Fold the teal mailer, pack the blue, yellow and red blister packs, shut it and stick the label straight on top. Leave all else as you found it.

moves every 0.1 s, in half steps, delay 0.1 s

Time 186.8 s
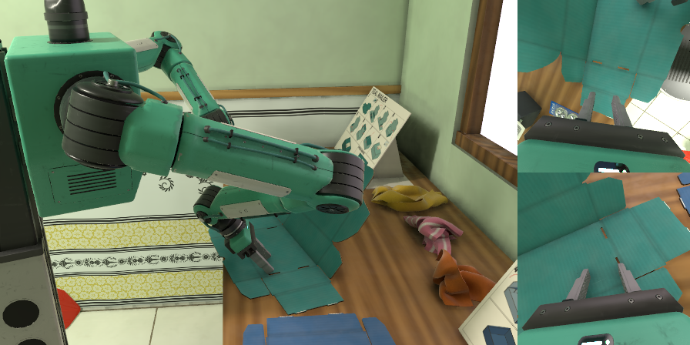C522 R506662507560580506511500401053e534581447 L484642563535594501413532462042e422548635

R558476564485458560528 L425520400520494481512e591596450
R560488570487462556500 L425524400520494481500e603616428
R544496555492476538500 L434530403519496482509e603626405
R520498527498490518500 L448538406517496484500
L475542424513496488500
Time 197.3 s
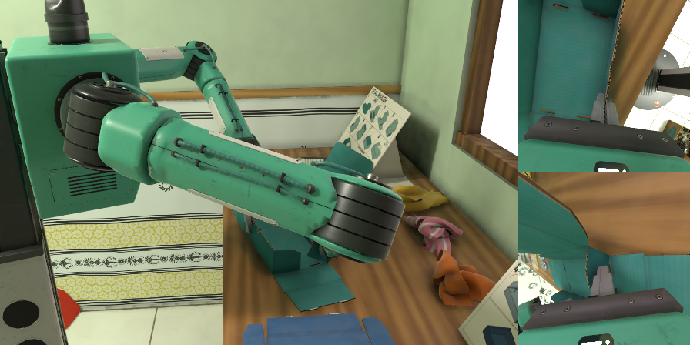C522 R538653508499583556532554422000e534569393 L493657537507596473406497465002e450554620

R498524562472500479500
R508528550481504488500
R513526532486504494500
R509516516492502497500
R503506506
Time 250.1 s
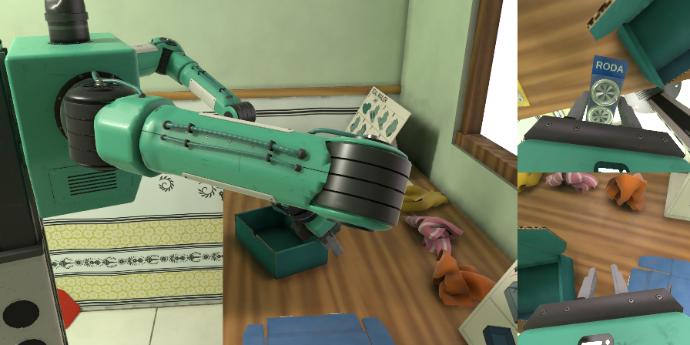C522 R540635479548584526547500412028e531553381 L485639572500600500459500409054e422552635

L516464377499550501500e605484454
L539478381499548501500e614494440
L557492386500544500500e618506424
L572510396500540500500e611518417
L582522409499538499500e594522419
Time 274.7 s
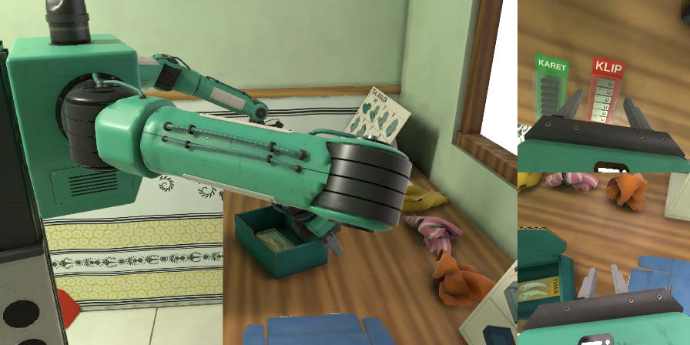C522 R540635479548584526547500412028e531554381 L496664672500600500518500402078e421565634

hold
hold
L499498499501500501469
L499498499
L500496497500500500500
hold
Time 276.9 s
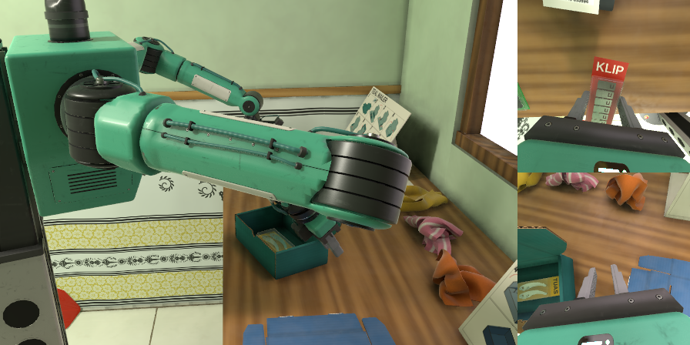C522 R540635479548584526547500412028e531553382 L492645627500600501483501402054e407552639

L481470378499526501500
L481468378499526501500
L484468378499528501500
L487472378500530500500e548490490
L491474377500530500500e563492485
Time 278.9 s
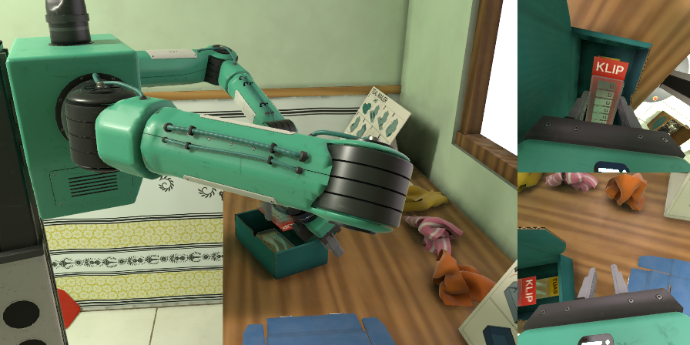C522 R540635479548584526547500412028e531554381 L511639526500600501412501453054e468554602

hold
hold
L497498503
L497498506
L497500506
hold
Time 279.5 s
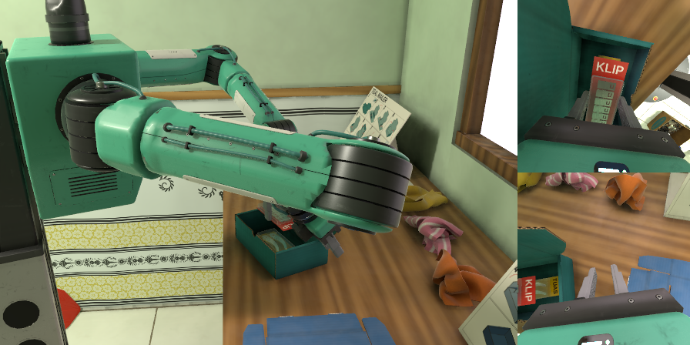C522 R540635479548584526547500412028e531554381 L511640526500600501412501453054e468554603

L496498501
hold
L497500500
L497524500e504512493
L496556501e505530490
L497570503e503544489
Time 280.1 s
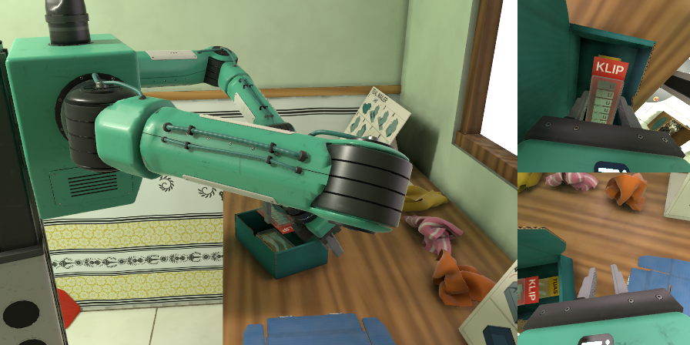C522 R540635479548584526547500412028e531554381 L511643526500600501412501453054e468555602

L497568503e502542490
L497550500e503534489
L497532500e502520493
L499514501
hold
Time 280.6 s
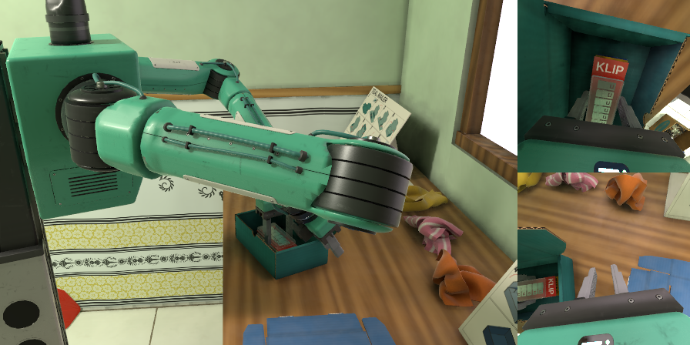C522 R540635479548584526547500412028e531553381 L511658527500600501412501453054e469564600

hold
L497500500500500500520
hold
hold
hold
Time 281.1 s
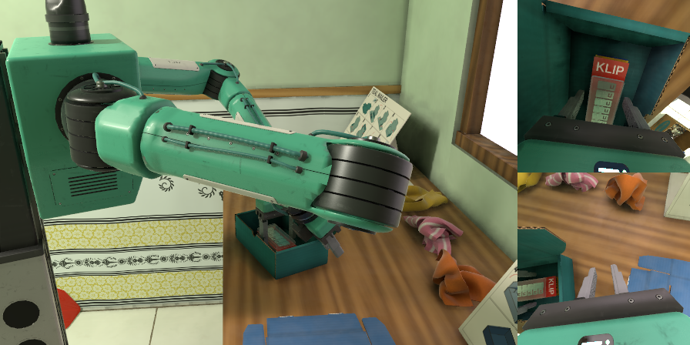C522 R540635479548584526547500412028e531553381 L511658526500600501412500453074e469565600

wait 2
L497484500
L497450500
L494420505
L484406512e486442526
L465416524
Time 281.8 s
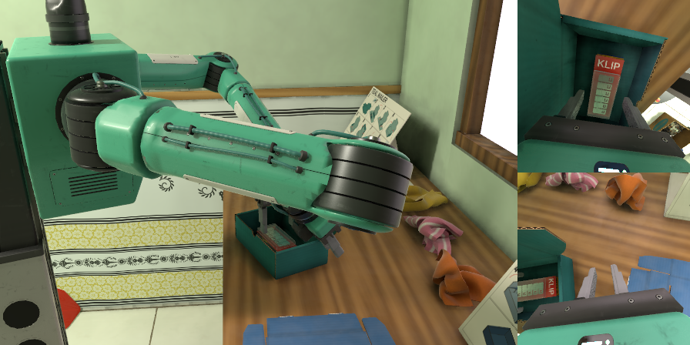C522 R541635479548584526547500412028e531553381 L510646527500600501412501453074e468559602

L439450546
L425480557
L430492555
L451494538
L475496518
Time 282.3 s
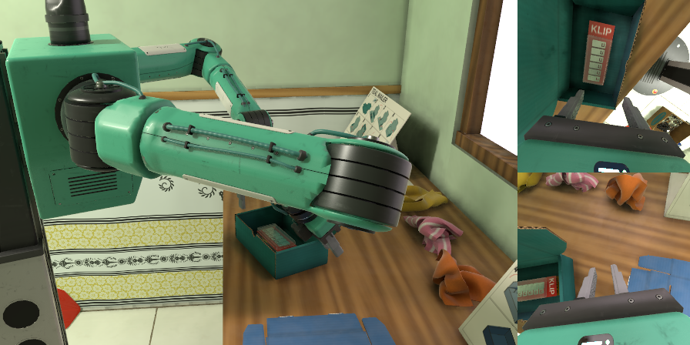C522 R540634479548584526547500412028e531554381 L495636539501600500412501453074e456551616

Le497496503
hold
hold
hold
hold
B495495506
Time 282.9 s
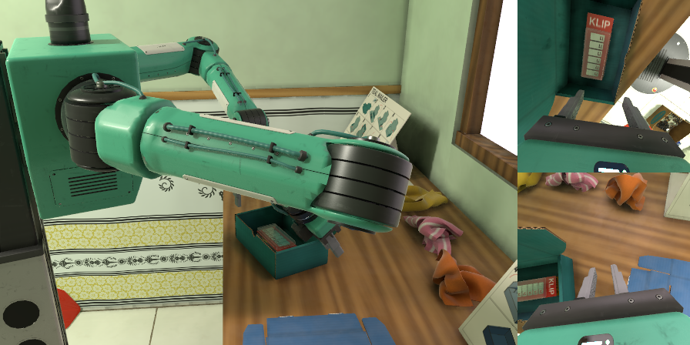C522 R540635479548584526547500412028e531554381 L494636540500600501412500453074e453550618

B487486516
B480478524
B480479523
B488487514
hold
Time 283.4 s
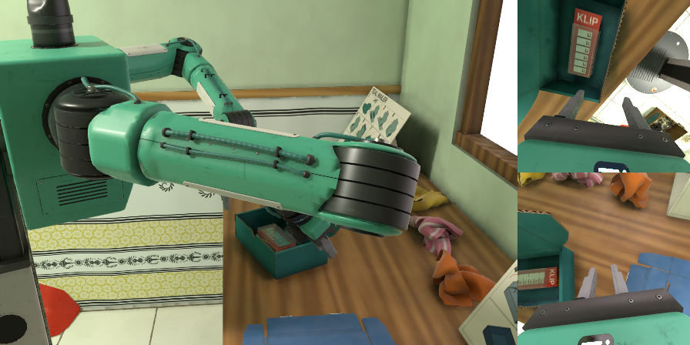C522 R536634476547583529553500415028e533553379 L485636534500600501415501447074e442550611

hold
hold
hold
hold
hold
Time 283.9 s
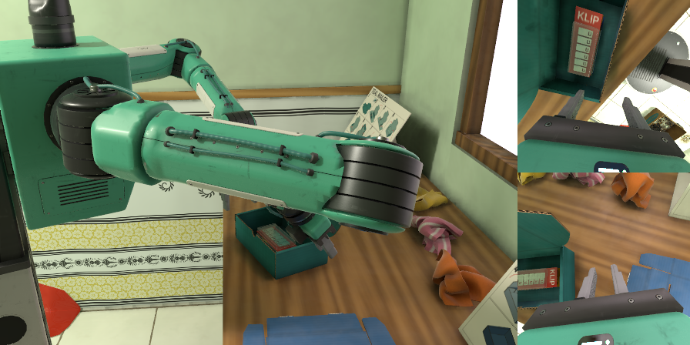C522 R536635478547584529553500415028e533554379 L486636536500600500415500447074e440550610

hold
hold
hold
R500490503504524513504 L506468530490486498495
R503482506508548526508 L518438560477470496488
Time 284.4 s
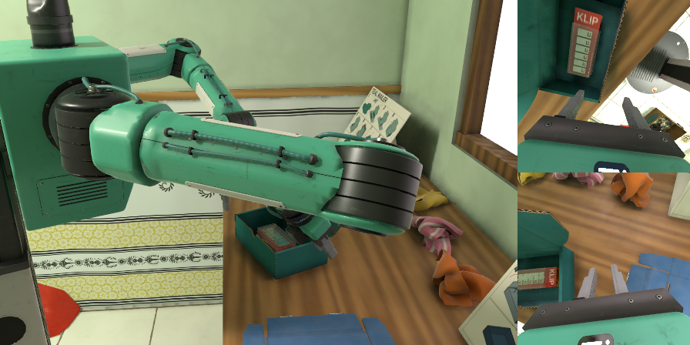C522 R537635477546584528551501414028e533554379 L486636536500600500416500446071e440550610

R503478509510560531500 L524420581470460495500
R502476511510566534504 L528418589468454495493
R504476510512568536500e507494519 L535418590465450495500e403488537
R504476510513568537504e505492514 L544424590463448493500
R505474511513568537500 L560432590463448493500
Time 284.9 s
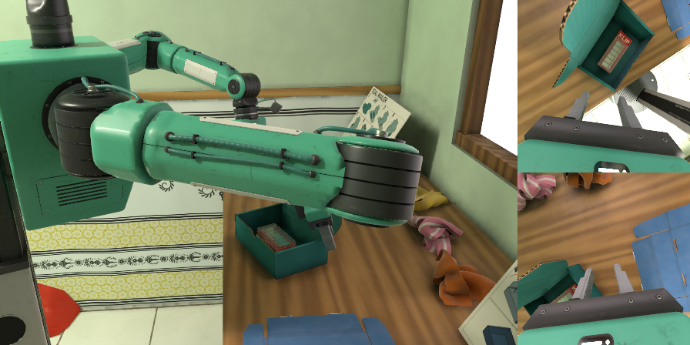C522 R538629480530594514492518402044e535553383 L495615558510596473444483419055e415546623

R504472513510568537504 L567450583463450493500
R505472514510568537500 L558492547473464495500
R508470517513568537504 L541528508484480498500
R508470517513568537500 L520528489494492500500
R507468519512566536500e501500504 L505510490
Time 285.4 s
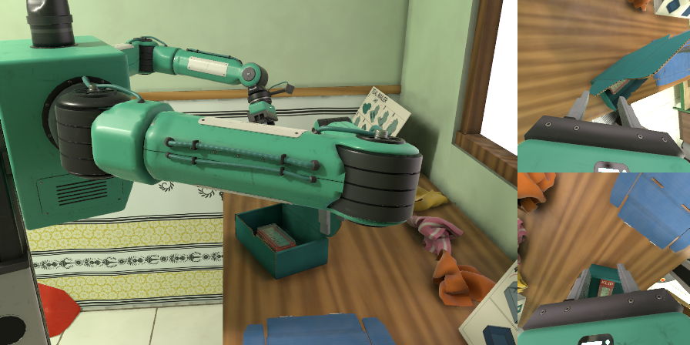C522 R540622484504599514429513431052e535553384 L509611571525586456471463412055e407550625

R508464523512566536500e500498503 L499500496e508498500
R509460527512568536500 Le507492499
R512460530512568536500
R515458533512568536503
R517454536513568537500e501496504
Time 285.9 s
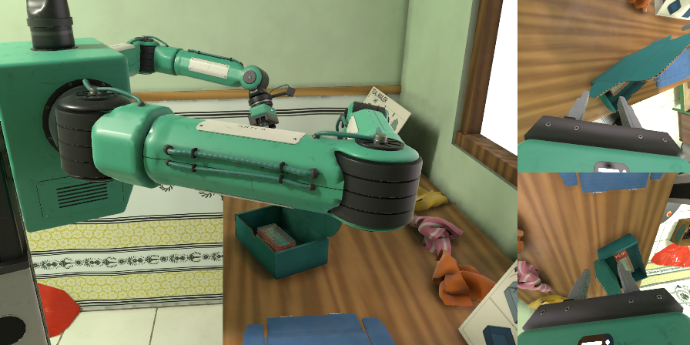C522 R543612491484594530402487487054e535554384 L510612570525586456472463411055e408550625

R514460539512564536500
R506490541509546524500
R495524538504526513500
R494524522501510504500
R497510506501502501500
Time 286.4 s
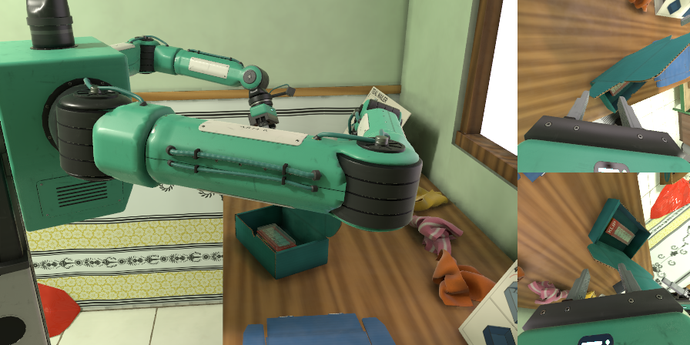C522 R545609502478587545410464526055e536555386 L510612570525586456472464411055e408550625

hold
hold
R497496500
hold
hold
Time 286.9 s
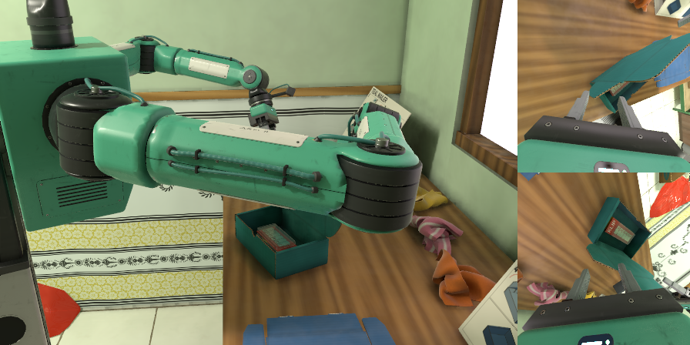C522 R545610502478587545411464526055e536556387 L510611570525586456472464411055e408550625

hold
L497498497
L499498496
hold
hold
hold
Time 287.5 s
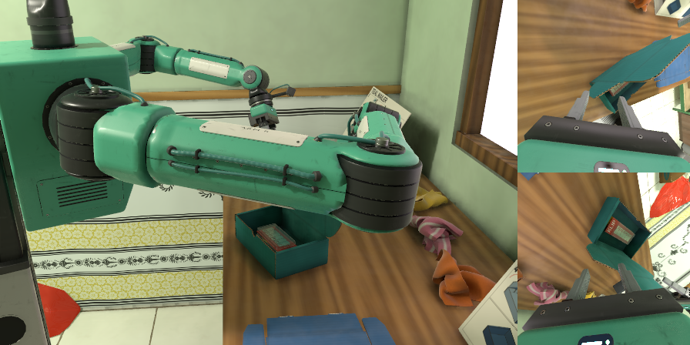C522 R545610502478587545411464526055e536556387 L510612570525586456472464411055e409550625

R494522508 L502518484500498500500
R490544518 L508540471
R488554525 L515552466
R488550525499506501500 L515550472500494503500
R485532517495530510500 L506532480494470508500
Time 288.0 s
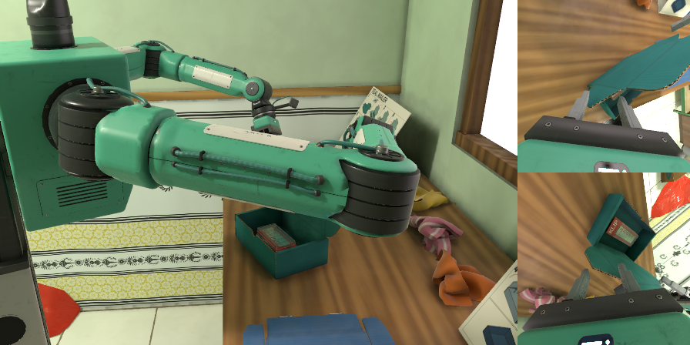C522 R544619506478587545411464527055e537560390 L512620565525586457473463411055e413553624

R489512502492556515487 L498512489491444514487
R486500494497564506500 L487500493497434506500
R482498490502562490484 L481498488504438493488
R475500491502560482500e495508486 L478498482513442488500e486500502
R473500495498558477490e498524507 L482498481519440488490e509518497
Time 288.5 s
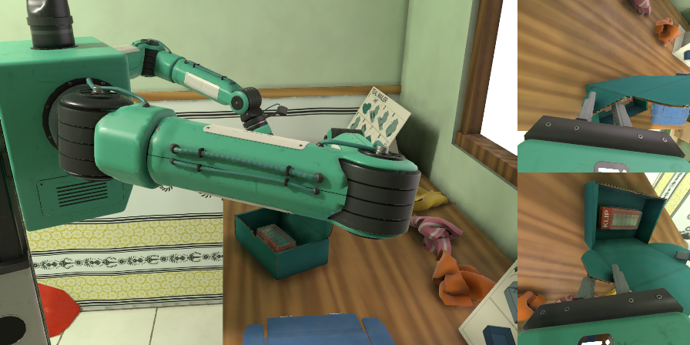C522 R540622507500587550435462566032e536559388 L510624561542587472519462410031e411552624

R473500503489556480500 L489500477523442495500
R474500508478554485491 L494498476525446504492
R474498513469542493500 L498498472524458513500
R478498512463526502494 L501498475521472522494
R481498512464506509500 L502498476519492526500
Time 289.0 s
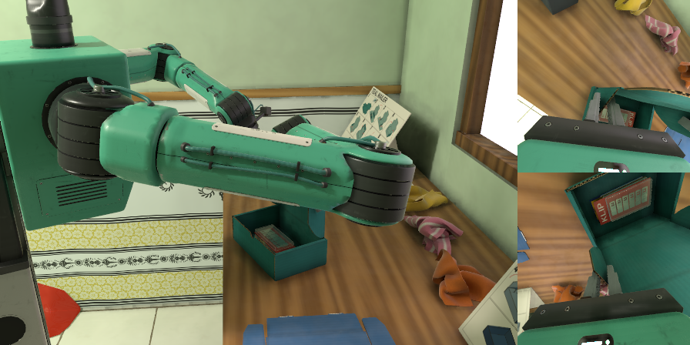C522 R534622508531591526467484593011e539562402 L508624555543589513559483421011e424555619

R484496512470488512490 L501498480515510524490
R486498505483484505500 L496498484512514513500
R484500501499492496500 L492500488509508497500e513492493
R473508495509496483500e500504497 L484508483512504481500
R466514491515496469500 L475516477518502467500
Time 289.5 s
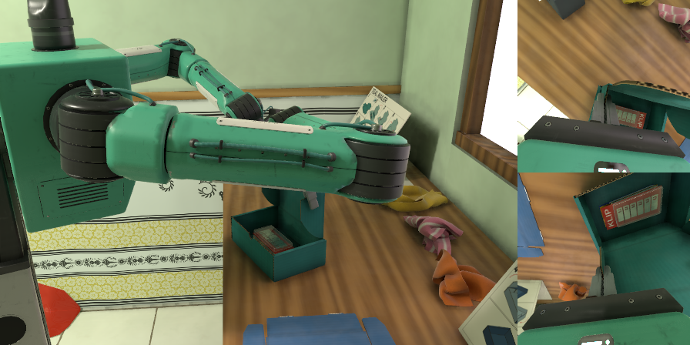C522 R531623508531594512464500593002e541560414 L507624553534591524558500418002e436551613

R464524488520492460500 L471524475521506458500
R461532485520488457500 L467532476525510457500
R466532488514486462500 L472534479524512464500
R472530491508486468500 L476532484522514474500
R480522497501488480500 L486526488513512488500
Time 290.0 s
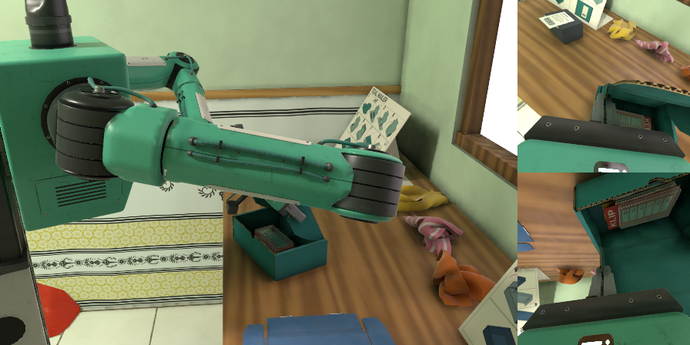C522 R524629504563571532458496591002e539567412 L499629549566563540553498415002e438561611

R487512501 L495516491503508500500
hold
hold
R494506505493496504522 L499506493
R491504505493496504524 L499502493
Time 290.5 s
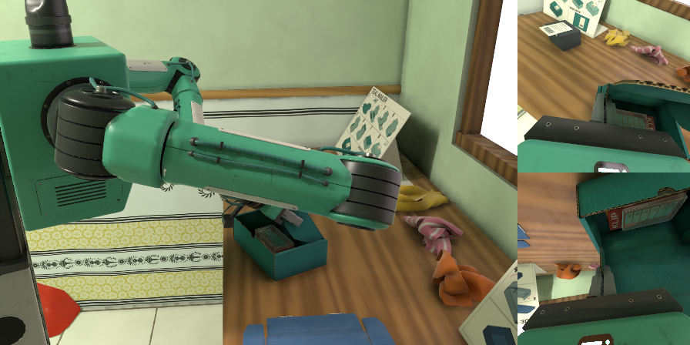C522 R522630503566566535455497589006e539570412 L498631548571558540550499414002e439564610

R487492495e504484507
R476476487494498505504
R464458479482496528500
R454444477470494553514
R447428484466494563500
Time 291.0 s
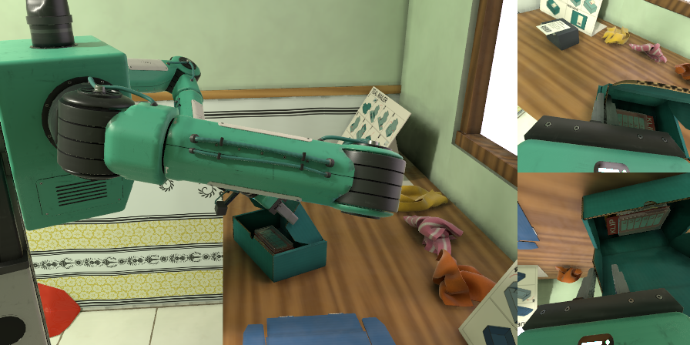C522 R516625501555578529453500588041e540566413 L498630548571559539549499413002e439564610

R439416494465498565515
R447402511470500556500 L493510498504500496500
R467396529477500543500 L489516494509500486500
R486432541486500526500 L486522494512500481500e516532482
R503480547493500513500 L486522494513500479500
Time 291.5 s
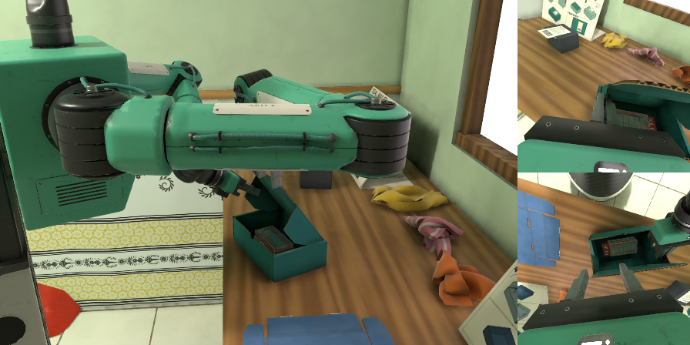C522 R505602503511599506451500587060e541550416 L497632547575551541549499413002e440567609

R510528540 L489516494509500486500
R510556529 L494508497503498497524
R502554511
R492530497 L496504498500500503526
R490512493 L486498494
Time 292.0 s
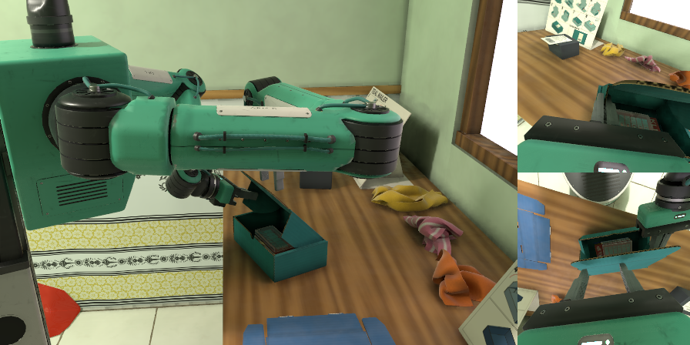C522 R507610511508600504451501587060e541554425 L496634546580541544549499413002e442572605

L472490485500500506528
L455482482489498524500e490484515
L440480485475498546510e471458533
L441482519466504551500e426418567
L453486564462512547500e361396592
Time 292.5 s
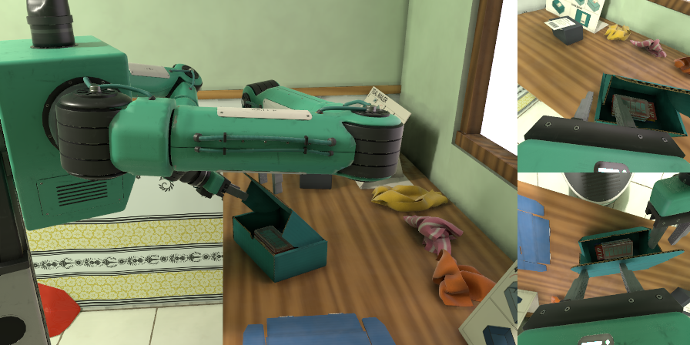C522 R506611510508600504451500587060e541555424 L485631543568563538549499413040e439569608

R493502498 L476488583458514543510e335392587
R485510495 L515488571455512543500
R481522488 L552490550455508543511
R478534482 L575494533458506543500
R475542479 L583504515464504537506
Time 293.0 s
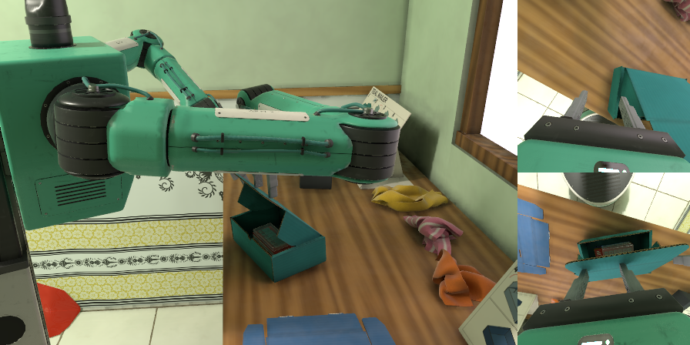C522 R503614509509600504451500587060e541557424 L488629561538593502544484412061e410545624

R471548481 L581520484478500529500e589496469
R471550481 L568536461491498520503e603512458
R474550481 L554542458501496513500
R476548484 L538542467503498509500
R483540491 L520532481
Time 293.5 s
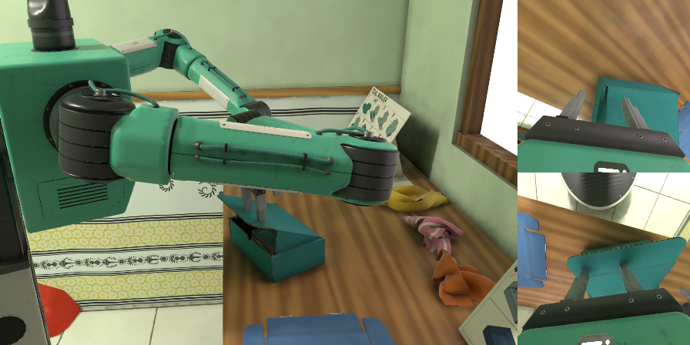C522 R496628505508600504451500587059e540566424 L507637555517598489549482414070e430544616

R485536492 L504532493
R490524495 L499528499500498500500
R494516497e499502499 L499524499
hold
hold
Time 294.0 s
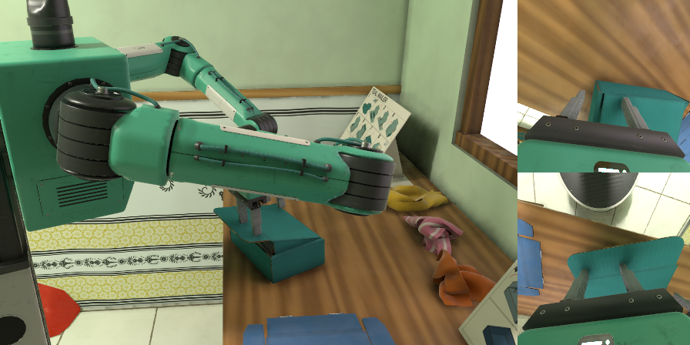C522 R494635504508600504451500587060e539570424 L509645554516598490549483415070e436549613

hold
hold
R488510481 L495508489500502500500
R478524468 L492516483
R481536474500502500500 L493516484
R490540487 L497512494
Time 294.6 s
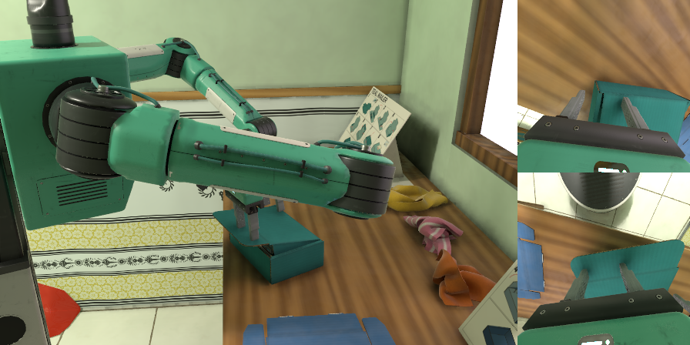C522 R492638501508600504451500587060e538572422 L508647552516598489548483414070e437550612

R496540496500500497500
R499536499502500493500 L499504501
R500532500509500483500
R500530500515500475500
R503538500515500469500
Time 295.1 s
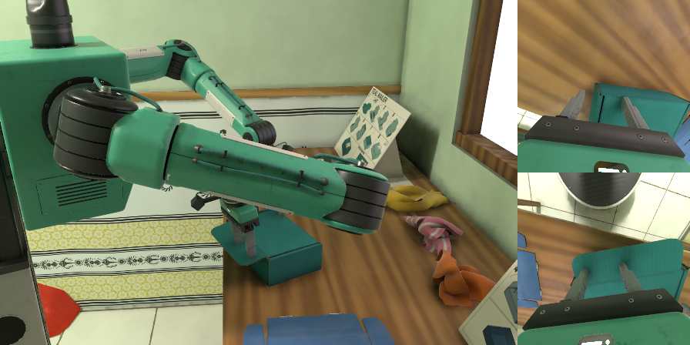C522 R491647499514599508452500588059e537578422 L508649551516598489548482414070e437552612

R508548503515500469500
R517550506515498469500e488532514
R521548508511498473500e490526515
R513516505503500486500e495512510
R500476497e504488507
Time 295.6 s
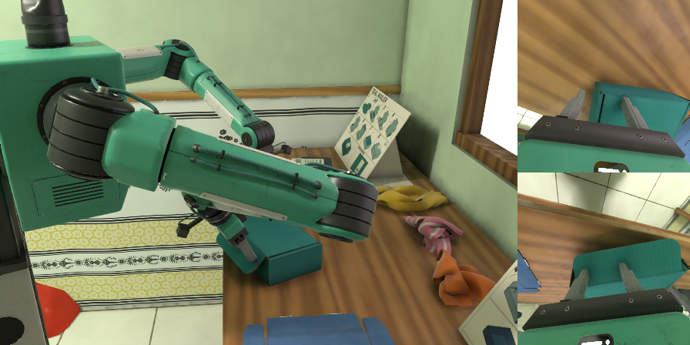C522 R492649500543586525452499587059e535583425 L507649551517598489548483414070e437552612

R495432494e513464507
R490398498496492504509e517440509 L497496500
R490408507489468505500 L500476500501500501500
R492434518479444506512 L510458496500502506508
R496462525474432508500 L527464485497502520500
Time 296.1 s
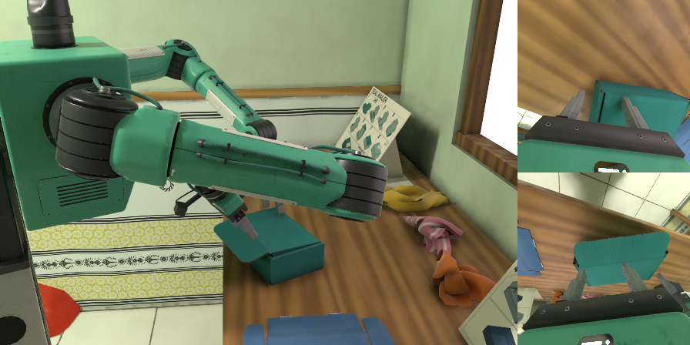C522 R491633501540588525443502582069e538573427 L508647552516598489548482414070e437551612

R499482525474428508509e511430498 L543484473492502535508
R501492524476428509500 L552498465489504544500
R499494523474426511509 L552504462490504545508
R496494523473426509500 L551504463489504544500
R495494521474426508509 L548502466490504542505
